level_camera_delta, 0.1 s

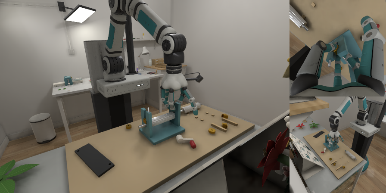R 112 256 564, 3 100 3, -86 4 -51, 15, tips 0 -18 146, 89 -29 145, 8 11 146, -8 11 146, -89 -29 145. Base. Camera 373, -2 34 94, 100 6 0

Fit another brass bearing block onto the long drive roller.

R500509500500500500485t500518489i500500500m502487494r499486493l500500500 B500500500
